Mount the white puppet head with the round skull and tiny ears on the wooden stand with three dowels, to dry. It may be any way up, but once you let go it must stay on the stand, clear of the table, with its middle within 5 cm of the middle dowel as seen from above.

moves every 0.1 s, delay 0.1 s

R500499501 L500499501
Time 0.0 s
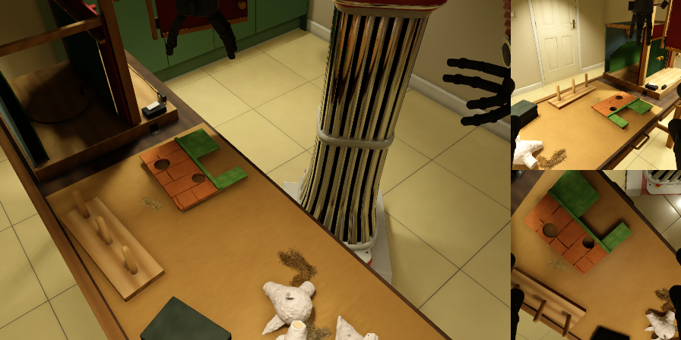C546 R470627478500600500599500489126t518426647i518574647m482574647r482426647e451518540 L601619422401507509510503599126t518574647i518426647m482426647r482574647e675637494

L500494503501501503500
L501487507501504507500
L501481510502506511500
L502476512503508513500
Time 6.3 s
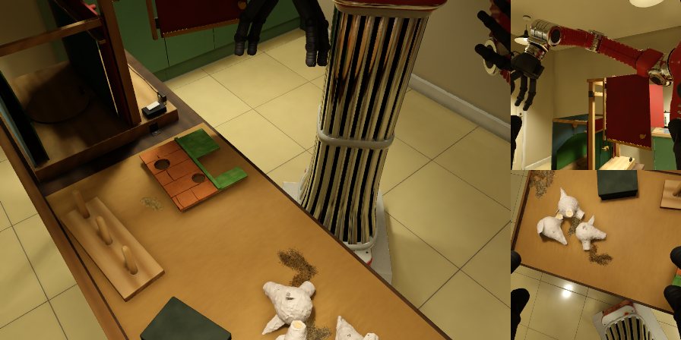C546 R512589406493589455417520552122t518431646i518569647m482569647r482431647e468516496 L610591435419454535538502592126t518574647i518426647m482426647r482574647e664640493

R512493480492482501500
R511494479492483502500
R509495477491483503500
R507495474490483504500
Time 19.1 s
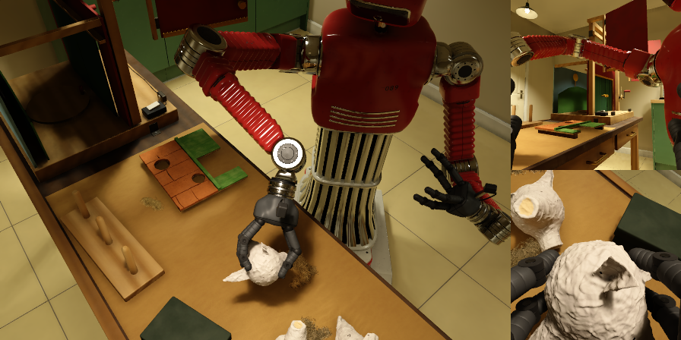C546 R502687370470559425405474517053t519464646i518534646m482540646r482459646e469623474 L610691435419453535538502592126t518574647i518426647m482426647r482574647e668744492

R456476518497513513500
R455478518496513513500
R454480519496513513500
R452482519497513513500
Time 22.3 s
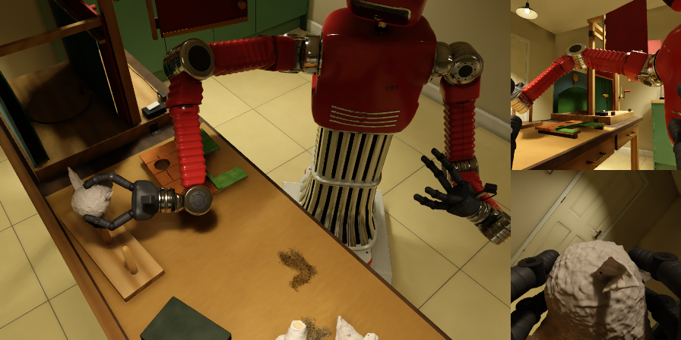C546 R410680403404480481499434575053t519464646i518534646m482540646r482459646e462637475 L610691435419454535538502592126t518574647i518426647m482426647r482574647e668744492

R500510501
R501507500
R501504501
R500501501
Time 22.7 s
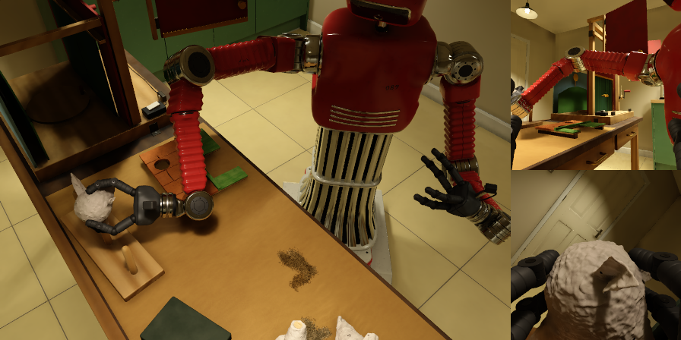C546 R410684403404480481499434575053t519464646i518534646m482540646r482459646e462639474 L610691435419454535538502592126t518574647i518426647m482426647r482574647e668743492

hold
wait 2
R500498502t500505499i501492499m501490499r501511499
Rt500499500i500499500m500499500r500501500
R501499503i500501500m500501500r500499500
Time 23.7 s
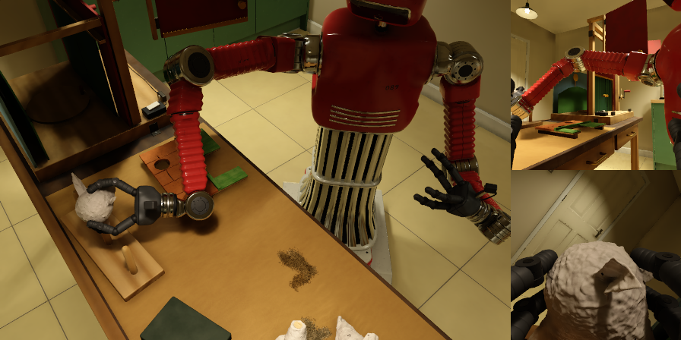C546 R410684404404480481499434575058t519462646i518536646m482543647r482456646e462639474 L610691435419454535538502592126t518574647i518426647m482426647r482574647e668743492

R501498502t500491500i500512500m500508500r500492500
Rt500489500i500514500m500510500r500490500
R501498502t500489500i500513500m500511500r500489500e504496497
Rt500489500i500512500m500511500r500490500e506495495
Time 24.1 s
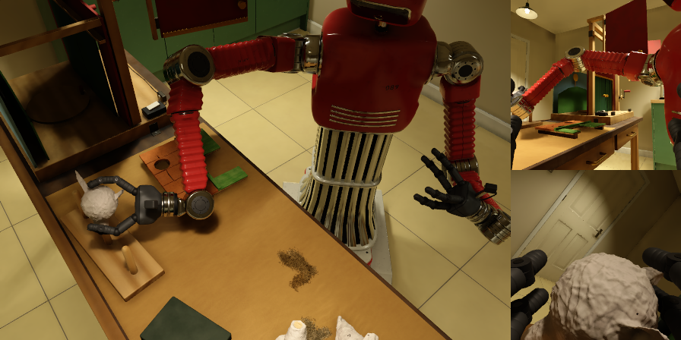C546 R410684404404480481499434575080t519451646i518548646m482551647r482447647e461639475 L610691435419454535538502592126t518574647i518426647m482426647r482574647e668743492

R501498502t500489500i500511500m500511500r500490500
Rt499490501i500511500m500511500r500489500
Rt499489500i500511500m500511500r500489500
R501499502t500492500i500510500m500508500r500491500
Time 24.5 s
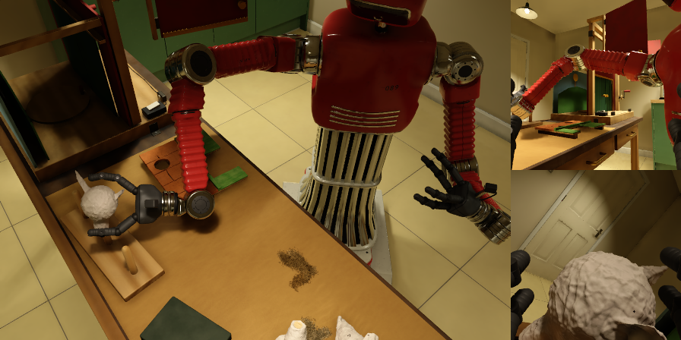C546 R410684405404480481499434575109t518437647i518562647m482566647r482433647e463638474 L610691435419454535538503592126t518574647i518426647m482426647r482574647e668744492

Rt500495500i500506500r500496500
R504499503m500499500r500501500
R508499503
R513500503501500499500r500502500
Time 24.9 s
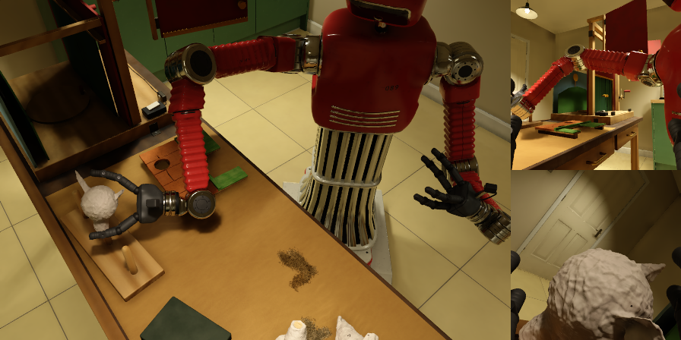C546 R412685406404480481499434575124t518430647i518570647m482570647r482429647e463637474 L610691435419454535538502592126t518574647i518426647m482426647r482574647e668744492

R517500504501500497500
R523498506501499495500
R528495507501498493500
R534489509502498489500
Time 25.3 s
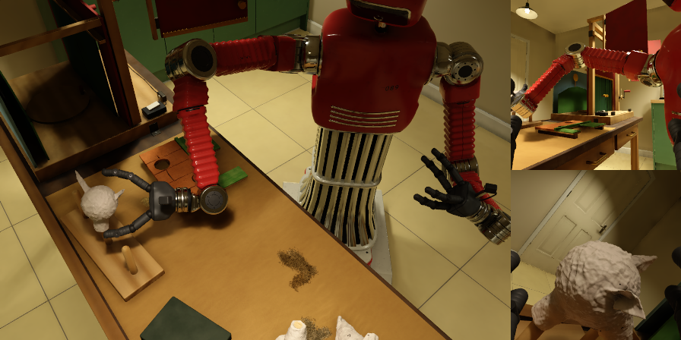C546 R420685407403485480495433574124t518430647i518570647m482570647r482430647e463635474 L610691435419454535538502592126t518574647i518426647m482426647r482574647e668744492

R538483511503497486500
R536477511503497485500
R528476509502498486500
R519478506502498488500
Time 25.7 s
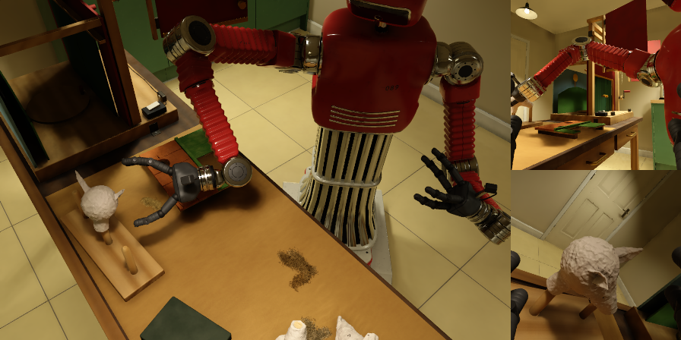C546 R436678411403507475477433571124t518430647i518570647m482570647r482430647e462623483 L610691435419453535538503592126t518574647i518426647m482426647r482574647e668744492

R513481505502498492500
R507488503501499496500
R502495501500500498500
hold
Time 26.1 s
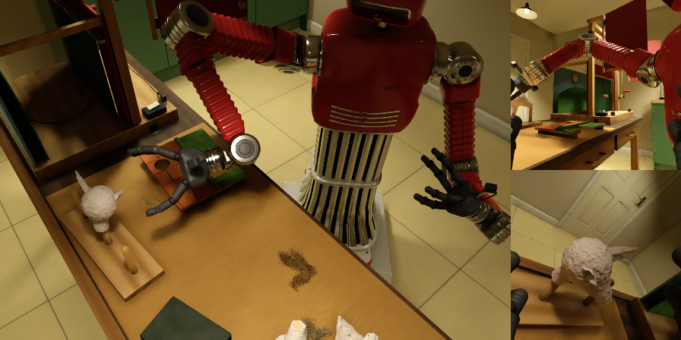C546 R439673412405515473470434569124t518430647i518570647m482570647r482430647e461619488 L610691435419453535538502592126t518574647i518426647m482426647r482574647e668744492

hold
hold
hold
hold
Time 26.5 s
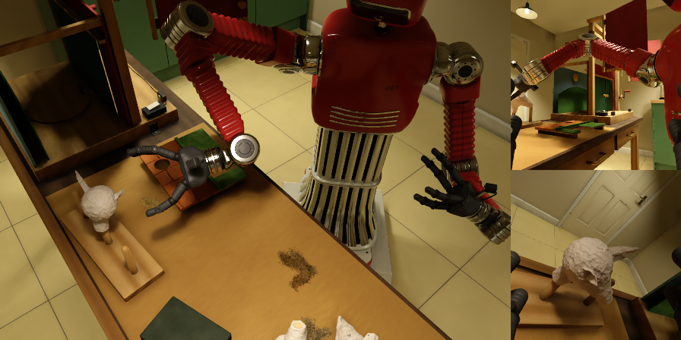C546 R439673412405516473470434569124t518430647i518570647m482570647r482430647e461619488 L610691435419454535538502592126t518574647i518426647m482426647r482574647e668744492

hold
hold
hold
hold
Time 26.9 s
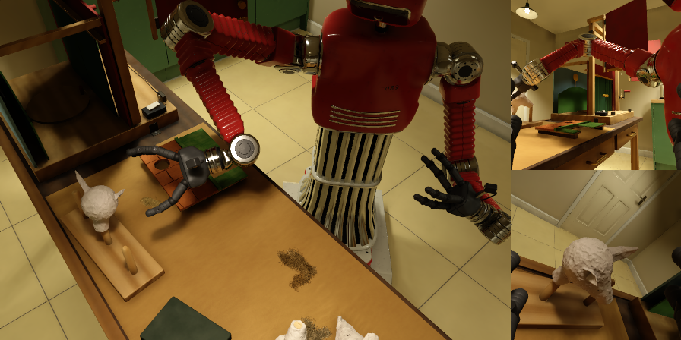C546 R439673412405515473470434569124t518430647i518570647m482570647r482430647e461619488 L610691435419454535538502592126t518574647i518426647m482426647r482574647e668744492

done
